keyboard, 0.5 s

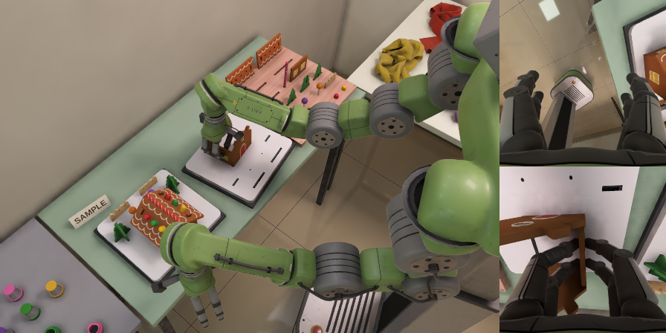R -93 1044 775, 0 100 0, -52 1 -85, 3, tips 18 -10 146, 18 9 146, -18 9 147, -18 -9 147. L -112 964 315, 0 100 0, -43 0 90, 126, tips 18 74 147, 18 -74 147, -18 -74 147, -18 74 147. Base. Camera 1100, 0 83 56, 100 0 0

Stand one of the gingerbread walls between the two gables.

R> s1 z20 thumb 0 -12 1 index 0 14 2 middle 0 14 1 ring 0 -15 2
